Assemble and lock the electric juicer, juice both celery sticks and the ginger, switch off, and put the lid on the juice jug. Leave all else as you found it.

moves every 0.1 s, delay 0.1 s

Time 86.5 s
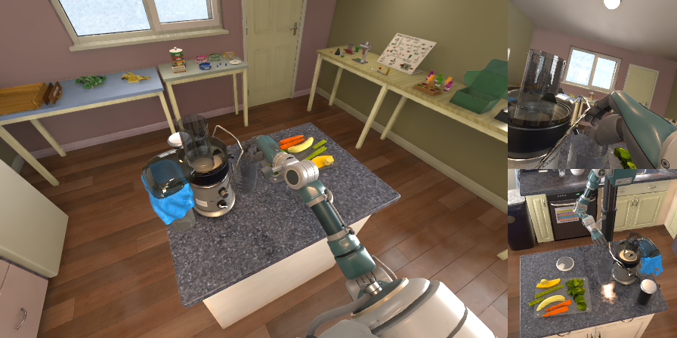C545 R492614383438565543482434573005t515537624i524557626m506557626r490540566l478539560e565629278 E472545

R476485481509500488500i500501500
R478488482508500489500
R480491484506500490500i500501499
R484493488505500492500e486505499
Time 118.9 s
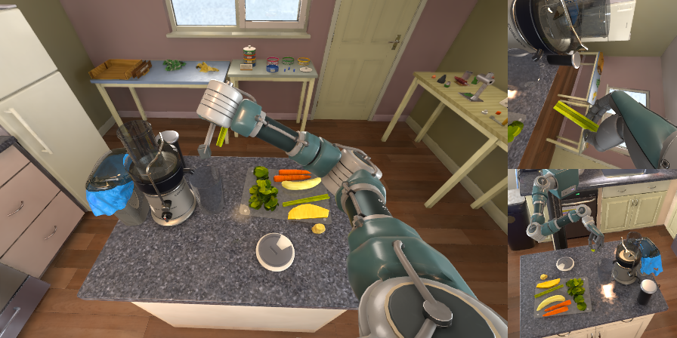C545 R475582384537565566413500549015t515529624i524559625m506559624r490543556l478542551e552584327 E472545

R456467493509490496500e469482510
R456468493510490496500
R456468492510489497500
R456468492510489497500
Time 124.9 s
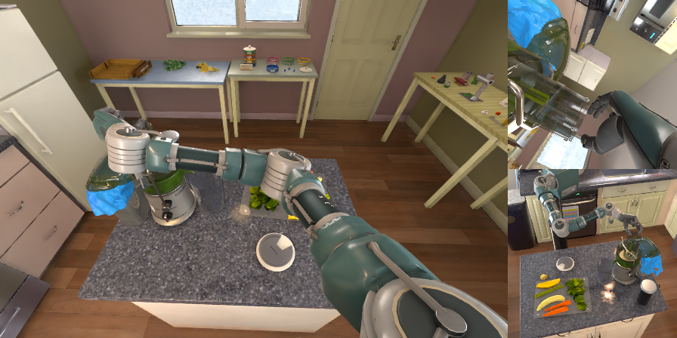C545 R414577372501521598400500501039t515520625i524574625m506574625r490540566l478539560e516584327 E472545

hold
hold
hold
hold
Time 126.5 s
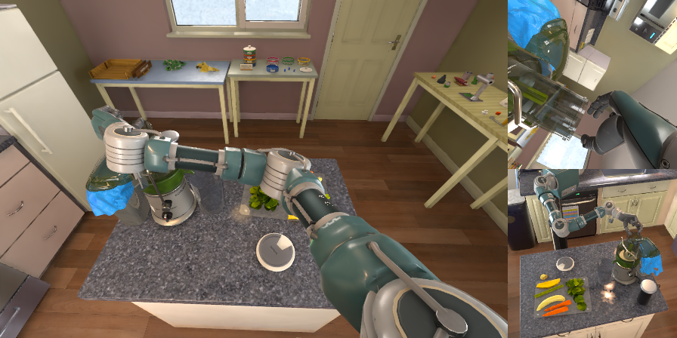C545 R414575371501521598400500501039t515520625i524574625m506574625r490540566l478539560e516583327 E472545

R519479500495505500500
R533486512491509501500
R543497521489511502500
R548504525488513502500
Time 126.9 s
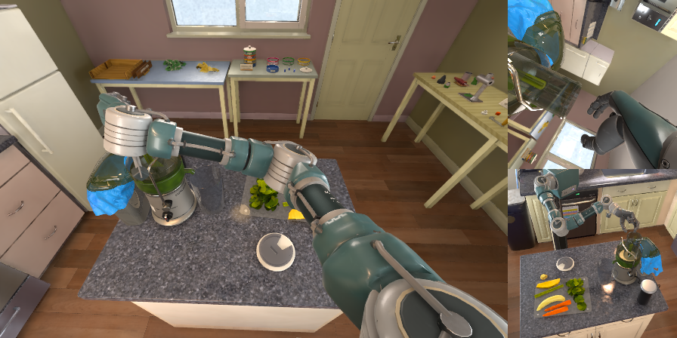C545 R424569374510530595401500511039t515520625i524574625m506574625r490540566l478539560e519580329 E472545

R548508524487513502500e526499503
R547513521488512502500e527501502
R546517518489512503500e528505500
R545523516489512504500
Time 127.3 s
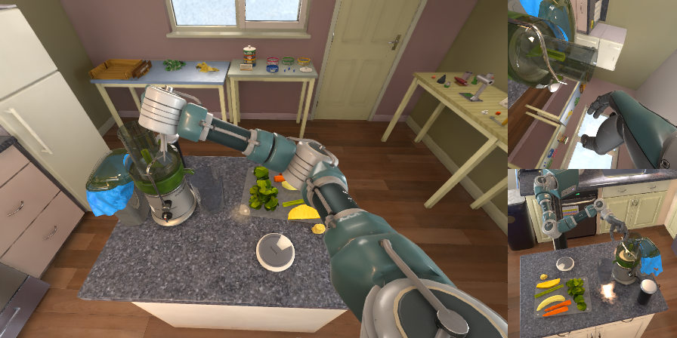C545 R445575384525547585404500528039t515520625i524574625m506574625r490540566l478539560e530580330 E472545

R543527515489512504500
R543529514490511504500
R543529513490511505500
R544530511490511505500
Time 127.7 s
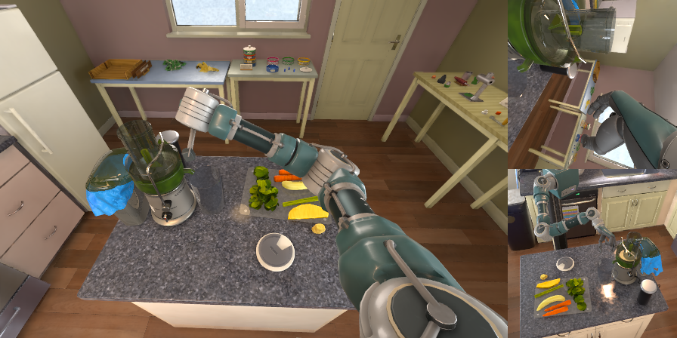C545 R464587390534561571410500544039t515520625i524574625m506574625r490540566l478539560e542585329 E472545

R544531509490511505500
R544530508491511506500
R545530507491512506500
R545530506491512507500e532504487
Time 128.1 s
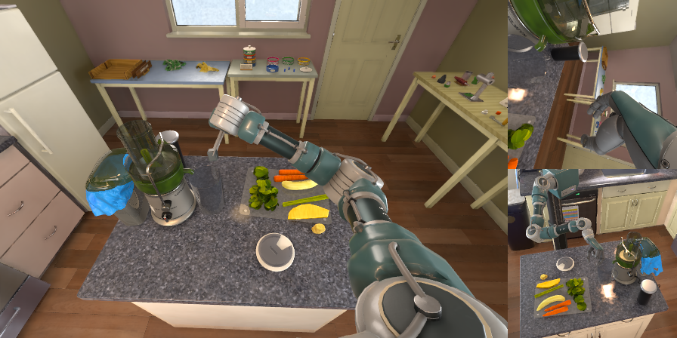C545 R484600394539573556418499558039t515520625i524574625m506574625r490540566l478539560e554589324 E472545

R545531505491511507500
R546531503492511507500
R546531501492511508500
R546530500492511508500
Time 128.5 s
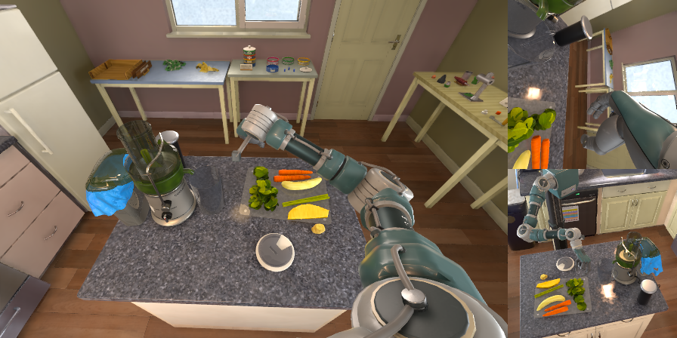C545 R503614396539584539429500571039t515520625i524574625m506574625r490540566l478539560e568591318 E472545

R547530499492511508500
R547531497493511509500
R547530495494511509500
R547530494494511509500
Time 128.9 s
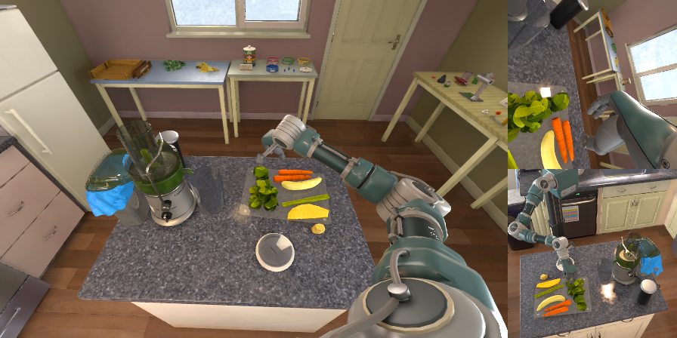C545 R523628395532592524441500581039t515520625i524574625m506574625r490540566l478539560e581591310 E472545

R548529493494511509500
R548529491494511510500
R548528489495512510500
R549527488495512510500e524477482
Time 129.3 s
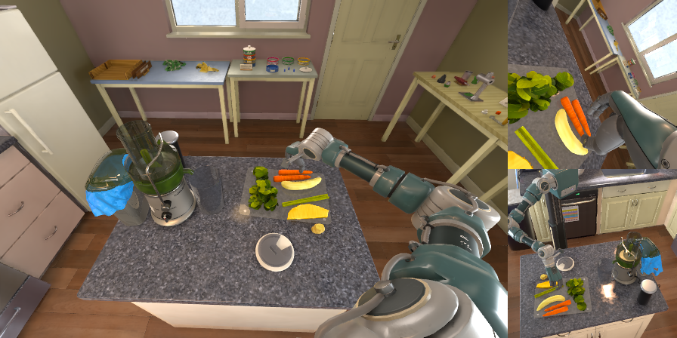C545 R543641392522597511455500590039t515520625i524574625m506574625r490540566l478539560e593586302 E472545

R550526486495511510500
R549526485496511510500
R545529485497511510500
R538530486498509509500
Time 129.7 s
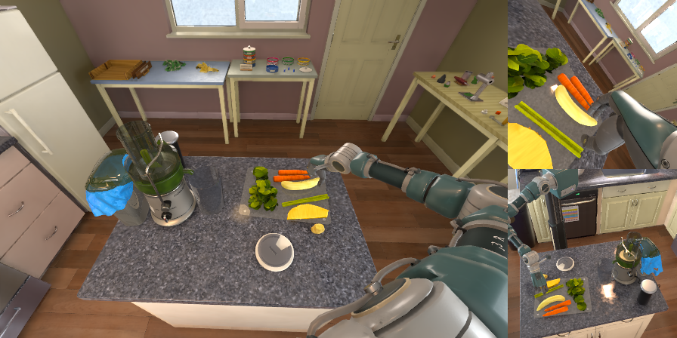C545 R563652387508600502471500596039t515520625i524574625m506574625r490540566l478539560e602576295 E472545

R529528488498507507500
R515518492
R504506496
hold
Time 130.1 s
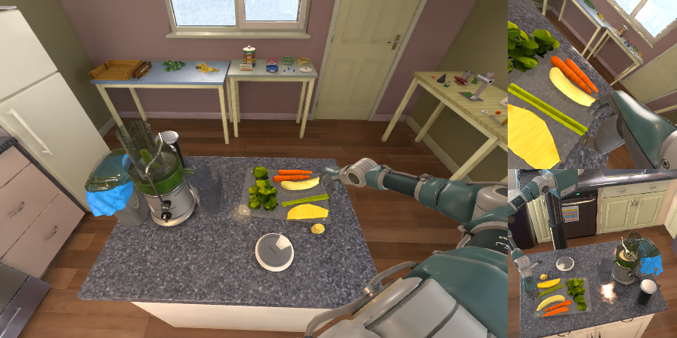C545 R573662384500600500479500598039t515520625i524574625m506574625r490540566l478539560e604573292 E472545

hold
R499499498
R499501498
R498509499
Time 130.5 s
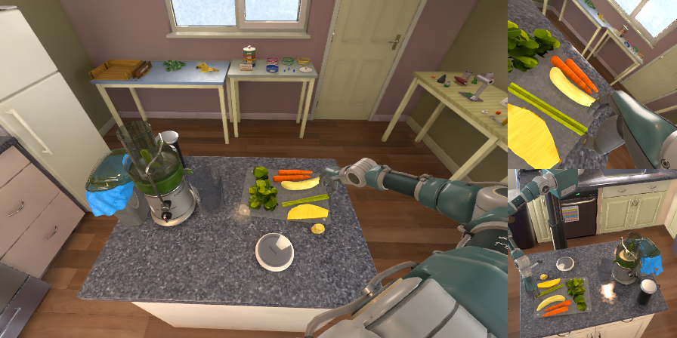C545 R573662384500600500479500598039t515520625i524574625m506574625r490540566l478539560e604573292 E472545

R497518500500499500500
R497525500
R497525500501499500500
R498521499
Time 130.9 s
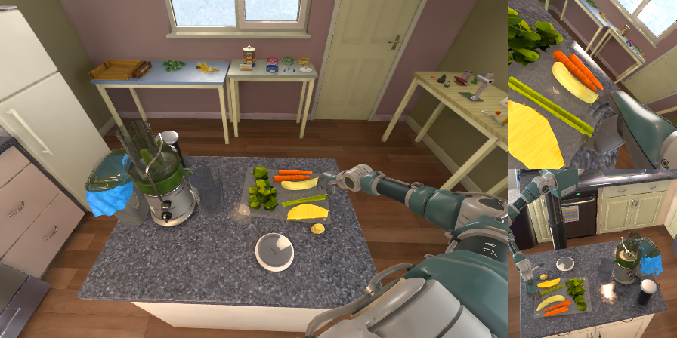C545 R573672384500600500478500597039t515520625i524574625m506574625r490540566l478539560e601584292 E472545

R499513498
R499506498500500500500
R499501498
hold
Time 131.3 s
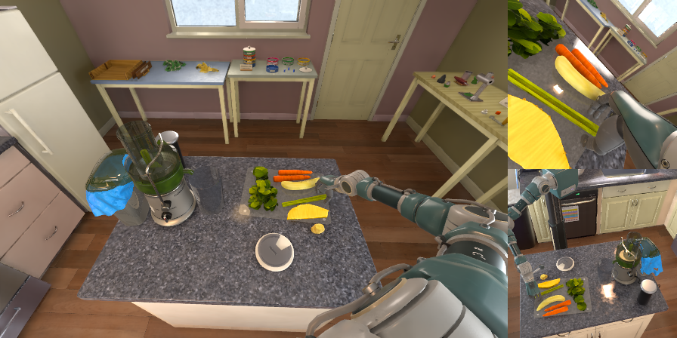C545 R573675385500600500477500597039t515519625i524574625m506574625r490540566l478539560e600587292 E472545

Rt500501500i499499500
Rt500504500i500497500m500498500
Rt500506500i500495500m500496500
Rm500496500
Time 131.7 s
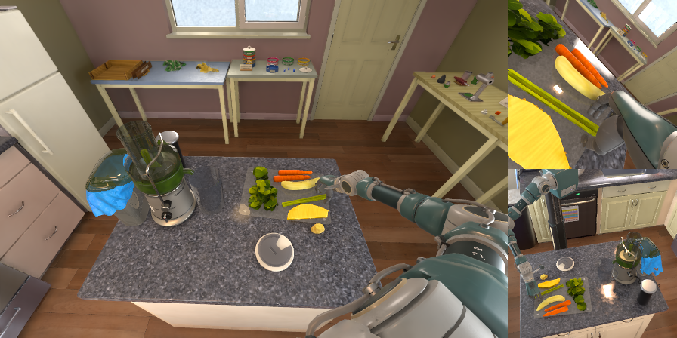C545 R573675385500600500477500597038t515520625i524573625m506573625r490540566l478539560e600587292 E472545

Rt500506499i500495500m500496500
Rt500506499i500495500m500496500
Rt500506500i500495500m500496500
R499501497i500495500m500496500
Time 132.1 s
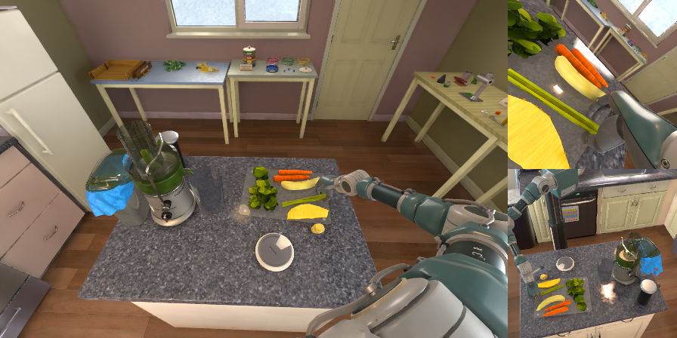C545 R573675385500600500477500597024t515527624i524566625m506567625r490540566l478539560e600587292 E472545

Rt500503500i500494500m500496500
Rt500505500i500494500m500496500
Rt501500500i500494500m500496500
Rt500501499i499498499m500499500
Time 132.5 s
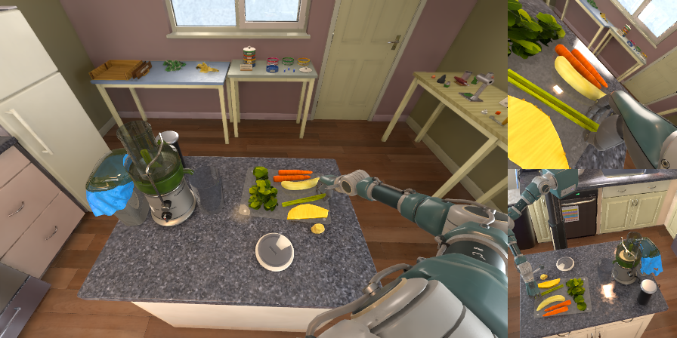C545 R573675385500600501477499597019t515529625i524562626m506563625r490540566l478539560e600587292 E472545

Rt501509497i499496498m500498498r500500499l501500499
Rt501516496i498494498m500496498r500500497l501500497
Rt502518495i498491497m499493497
Rr500500497l501500497
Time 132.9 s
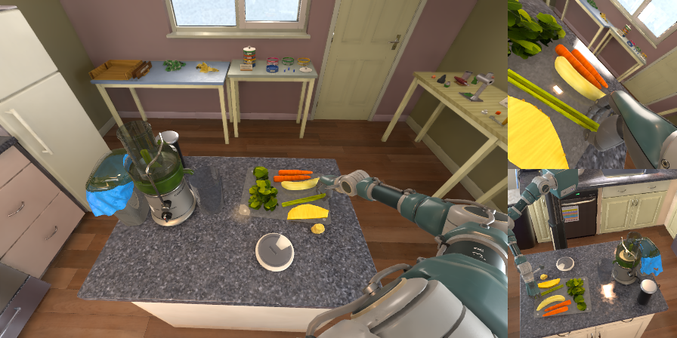C545 R573675385500600501477499597016t515531624i524562626m507563625r490540564l479539558e600587292 E472545

Ri499490497m500492497r500500497
Rt501515495l500500498
Rr500500497l500500498
hold
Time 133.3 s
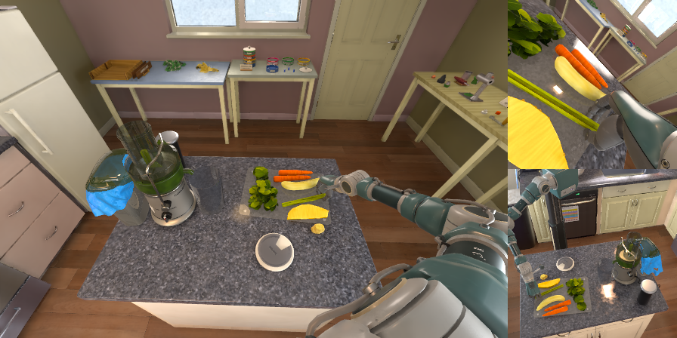C545 R573675385500600501477499597015t515531624i524561625m507562625r490540561l479539555e600587292 E472545

R499499497r500501497l500501498
R499492497
R499482497
R499468498t502516495r499501499l500501498
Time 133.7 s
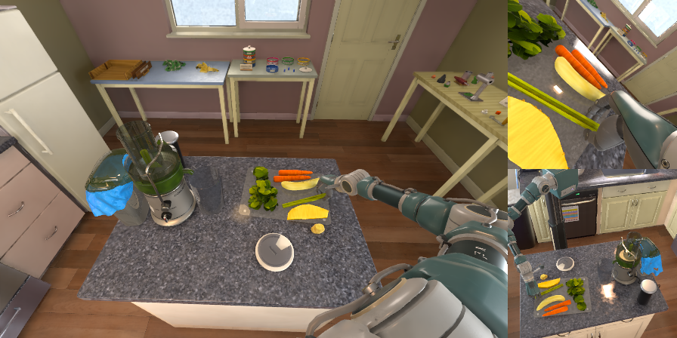C545 R573674385500600500477500597015t515531624i524561625m507562625r490541558l479540553e600586292 E472545

R497459498500500499500
R490452502501498497500
R481451506501496496500r500501499
R471452511502495494500
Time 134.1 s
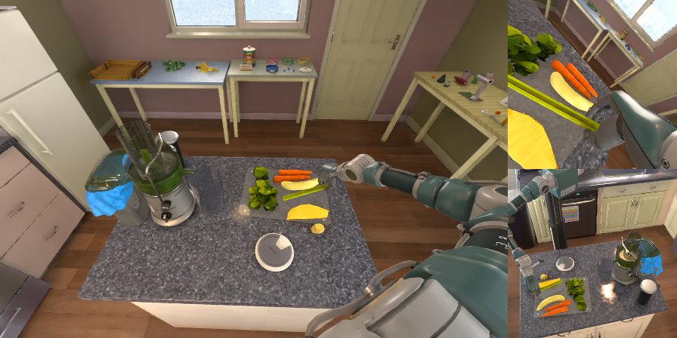C545 R570657386503600501475500597015t515531624i524561625m507562625r490542557l478541551e604574293 E472545

R464455513502494492500
R459460514503492491500
R456462514503491490500
R455464513504492490500
